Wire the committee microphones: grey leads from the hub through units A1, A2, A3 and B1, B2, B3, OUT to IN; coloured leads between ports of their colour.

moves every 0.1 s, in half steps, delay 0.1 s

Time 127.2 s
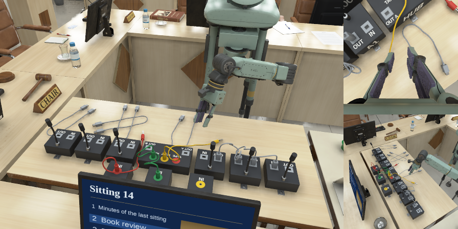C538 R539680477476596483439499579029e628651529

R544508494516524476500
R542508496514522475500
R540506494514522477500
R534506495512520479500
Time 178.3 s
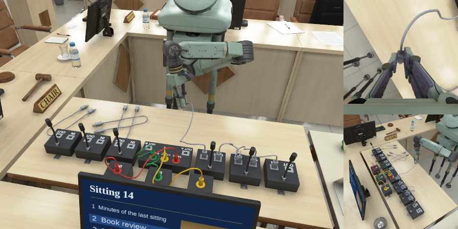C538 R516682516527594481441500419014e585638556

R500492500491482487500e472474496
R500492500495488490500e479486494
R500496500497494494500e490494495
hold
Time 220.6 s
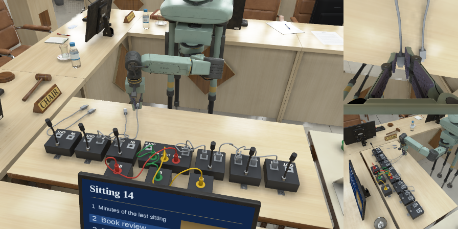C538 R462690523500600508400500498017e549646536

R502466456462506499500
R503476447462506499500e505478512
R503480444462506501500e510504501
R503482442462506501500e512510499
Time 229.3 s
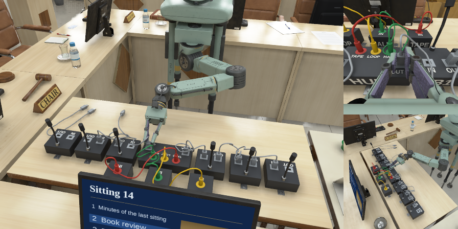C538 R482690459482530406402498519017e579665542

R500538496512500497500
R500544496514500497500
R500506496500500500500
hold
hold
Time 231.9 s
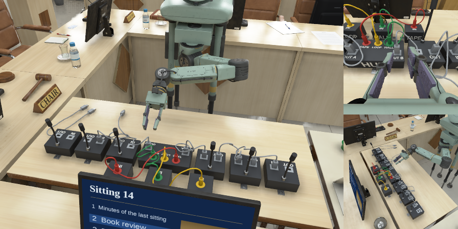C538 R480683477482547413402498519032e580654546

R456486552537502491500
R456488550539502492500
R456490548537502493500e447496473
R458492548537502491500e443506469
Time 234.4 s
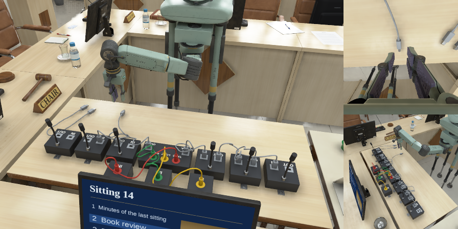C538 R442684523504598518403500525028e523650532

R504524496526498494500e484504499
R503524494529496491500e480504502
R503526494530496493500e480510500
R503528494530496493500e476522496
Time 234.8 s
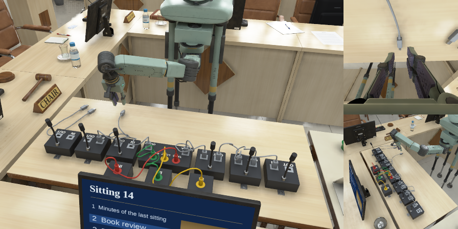C538 R442689522509592539403500522028e519651532

R503532494530496493500e476524496
R502546496524496494500e482522498
R502558500518498496500e490518497
R502552500510500499500e496510496
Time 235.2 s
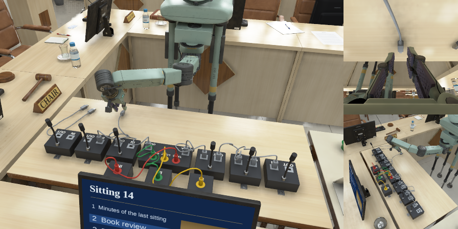C538 R443698521511584553402500520028e515656531

R500536500504500500472e500506498
R500520502
R500508502
hold
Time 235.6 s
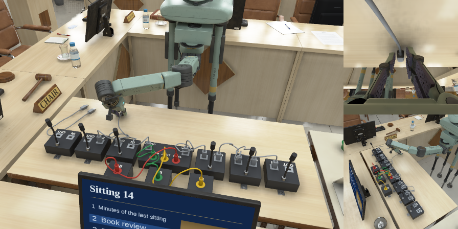C538 R443703521511583555402500521017e515657531

R502504500
hold
hold
hold
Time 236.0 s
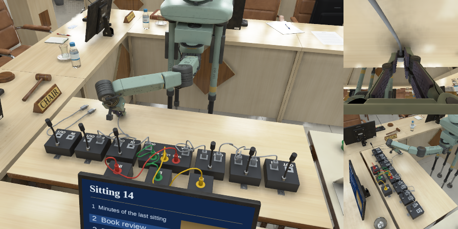C538 R443703521511583555402499520014e515657531

hold
R502488498494504501500
R502470498486508501500
R500450498478512504500
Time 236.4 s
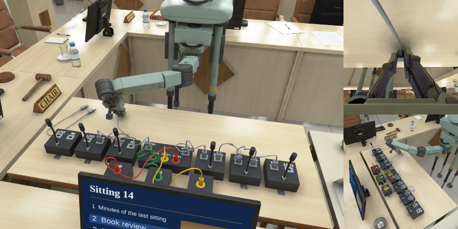C538 R443700521512586550403500523014e516655532

R502440496474516506500
R509440487475522508500
R516448478475524510500
R524462472475526510500
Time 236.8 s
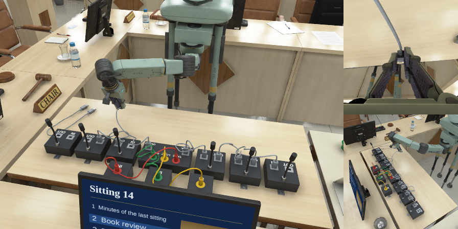C538 R445688519512594531407500537014e519644535

R529472465477528512500
R531480461479528512500
R534482457479530514500
R533484459479530514500
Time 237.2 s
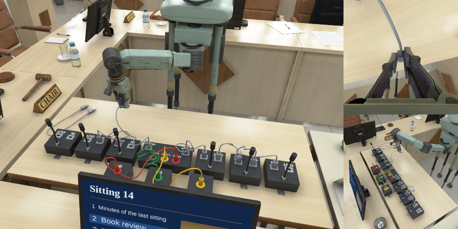C538 R451683510508599513417499556014e528640536

R532484457479530516500
R530486455481528516500
R528488455481528518500
R524490456484530520500
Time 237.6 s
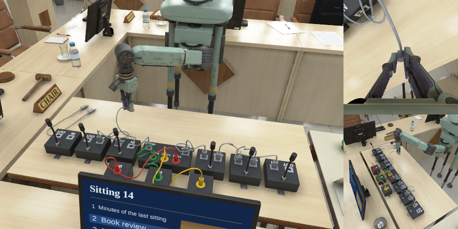C538 R459680500495600496434500575014e541639537

R524492454486528519500e553540489
R524494450486528519500e551550487
R522496450486530521500
R520496452486530523500
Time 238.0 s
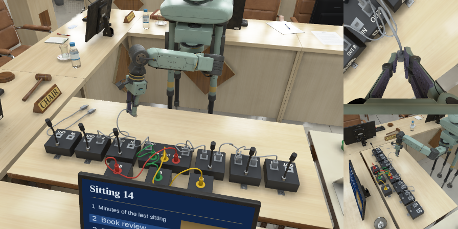C538 R463678491481598489449499586014e552647535

R520496450488528523500
R517498448490528523500
R516498450492528523500
R516500448492528525500
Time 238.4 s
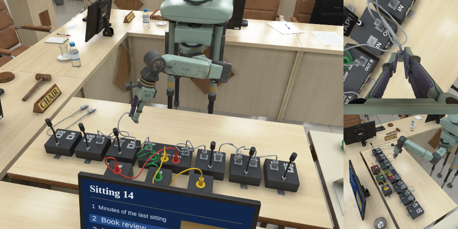C538 R467678480462592488469499595014e559656535

R516500448494528525500e514534497
R516500448494530525500
R516500450496530524500
R516500448498528526500
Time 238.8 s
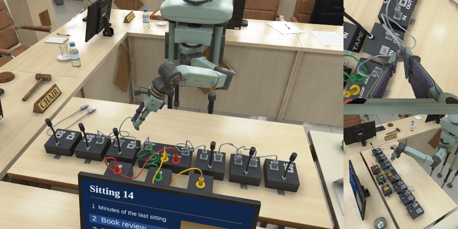C538 R471678467442581497494498600014e560664533

R516500448498528524500
R512502451498528524500
R506508457500526526500
R491520469502520526500
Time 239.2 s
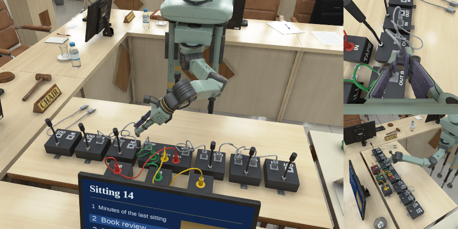C538 R473678458429570509512499599014e550669530

R478528480502514524500
R471532493502508518500
R472530500501502514500
R482518504
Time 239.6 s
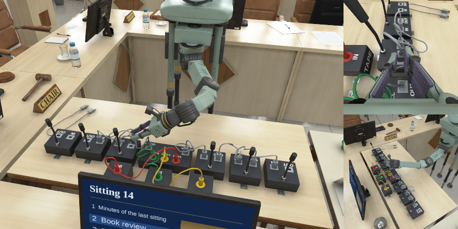C538 R467685456421559516519499598014e545675528

hold
R500498500
hold
hold
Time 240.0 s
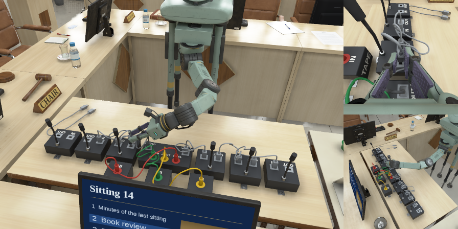C538 R467685456420558515519500598014e545676528

R498500500500500496500
R498500500499500492500
R496500500499500488500
R496500498499500486500
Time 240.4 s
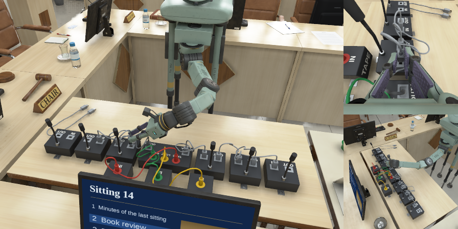C538 R466685456423562515519499598014e543674528

R496498500499500486500
R498498500499500490500
R498500500499500494500
hold
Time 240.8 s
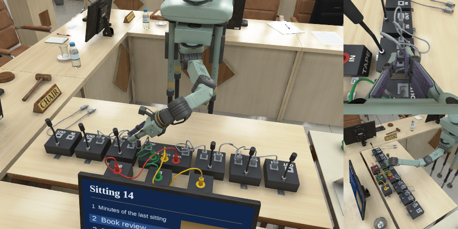C538 R465685456428568515519498598014e540670528

R500500500
hold
hold
R500506500498500502500
R502510502496500504500
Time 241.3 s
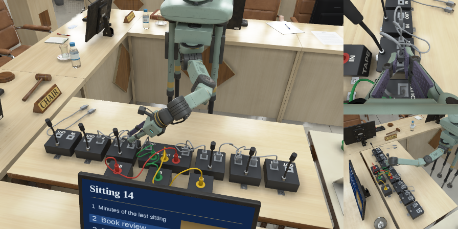C538 R465685456428568515519498598014e541671528

R502512500498500504500
R500510500
R500512500
R500512500
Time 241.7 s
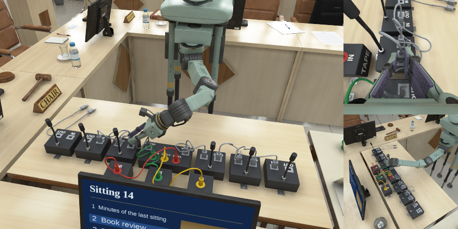C538 R466688456427567514519500598014e543673528

R500514500
R500516500500500500500
R500518500
R498522500500500496500
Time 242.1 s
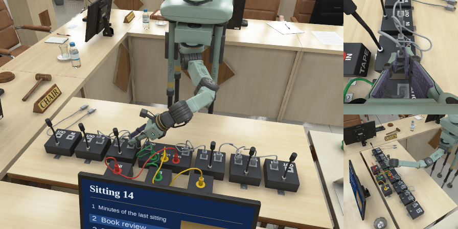C538 R466689457426566514519500598014e544675528

R498522500
R498526498499500494500
R498530498
R498534498501500492500
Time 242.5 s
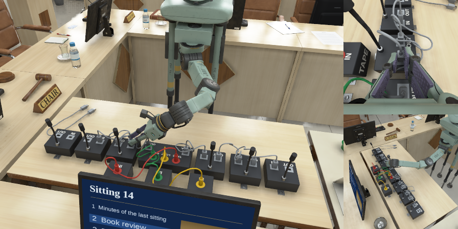C538 R466690457426566513519501598014e545675528

R496538498
R496542498501500490500
R496540498
R498544498501500490500
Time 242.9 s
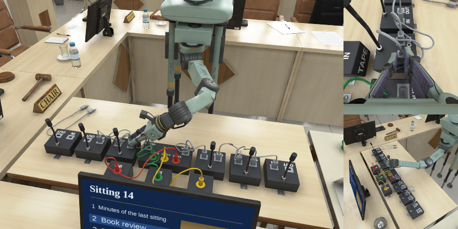C538 R466691457427568513519501598014e544675528

R498506496500500500500
hold
R498506498
hold
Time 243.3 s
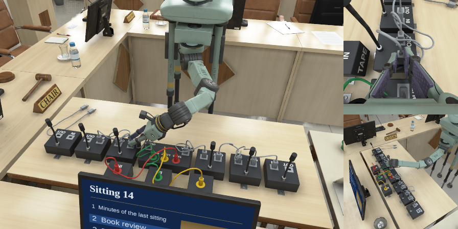C538 R466691457428568514519500598014e544675528

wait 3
R498508498
hold
hold
R498502498
R498496498500500500518
hold
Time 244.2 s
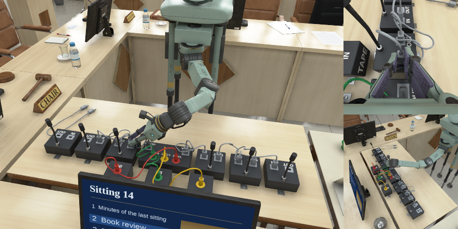C538 R466691457428568514519500598014e543674528

hold
R500502500
R504500500
R514488497
